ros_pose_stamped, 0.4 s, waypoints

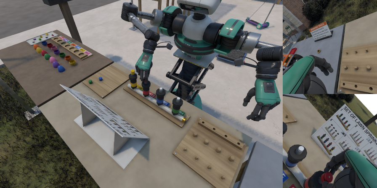R 534 -29 172, 2 -2 -100, 95 30 1, 19, tips 14 27 124, 24 59 125, 6 62 125, -10 41 60, -22 41 55. L 459 455 218, 0 0 -100, -81 -58 0, 51, tips 15 -14 124, 24 -79 125, 7 -79 126, -10 -40 66, -21 -39 59. Base. Camera 991 375 699, -48 -48 -73, -67 74 -3
right_pose: {position: {x: 0.5342, y: -0.0287, z: 0.1718}, orientation: {x: 0.591, y: 0.807, z: -0.003, w: 0.013}}
right_gripper: {position: 0.0185}
right_thumb: {thumb_x: 0.0144, thumb_y: 0.0267, thumb_z: 0.1241}
right_index: {index_x: 0.0241, index_y: 0.0589, index_z: 0.1251}
right_middle: {middle_x: 0.0058, middle_y: 0.0616, middle_z: 0.1254}
right_ring: {ring_x: -0.0103, ring_y: 0.0410, ring_z: 0.0604}
right_little: {little_x: -0.0217, little_y: 0.0406, little_z: 0.0546}
left_pose: {position: {x: 0.4586, y: 0.4551, z: 0.2181}, orientation: {x: 0.890, y: -0.457, z: 0.000, w: 0.002}}
left_gripper: {position: 0.0506}
left_thumb: {thumb_x: 0.0153, thumb_y: -0.0137, thumb_z: 0.1244}
left_index: {index_x: 0.0239, index_y: -0.0792, index_z: 0.1254}
left_middle: {middle_x: 0.0068, middle_y: -0.0793, middle_z: 0.1257}
left_ring: {ring_x: -0.0100, ring_y: -0.0400, ring_z: 0.0661}
left_little: {little_x: -0.0215, little_y: -0.0391, little_z: 0.0593}
base: {forward: 0.0000, left: 0.0000, turn_left: 0.000}

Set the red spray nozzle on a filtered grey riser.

right_pose: {position: {x: 0.5335, y: -0.0286, z: 0.1674}, orientation: {x: 0.591, y: 0.807, z: -0.003, w: 0.013}}
right_gripper: {position: 0.0038}
right_thumb: {thumb_x: 0.0154, thumb_y: 0.0327, thumb_z: 0.1230}
right_index: {index_x: 0.0234, index_y: 0.0554, index_z: 0.1240}
right_middle: {middle_x: 0.0058, middle_y: 0.0595, middle_z: 0.1246}
right_ring: {ring_x: -0.0105, ring_y: 0.0411, ring_z: 0.0602}
right_little: {little_x: -0.0213, little_y: 0.0406, little_z: 0.0546}
left_pose: {position: {x: 0.4586, y: 0.4548, z: 0.2183}, orientation: {x: 0.890, y: -0.457, z: 0.000, w: 0.002}}
left_gripper: {position: 0.0508}
left_thumb: {thumb_x: 0.0154, thumb_y: -0.0133, thumb_z: 0.1246}
left_index: {index_x: 0.0239, index_y: -0.0798, index_z: 0.1255}
left_middle: {middle_x: 0.0068, middle_y: -0.0795, middle_z: 0.1258}
left_ring: {ring_x: -0.0100, ring_y: -0.0400, ring_z: 0.0663}
left_little: {little_x: -0.0212, little_y: -0.0391, little_z: 0.0594}
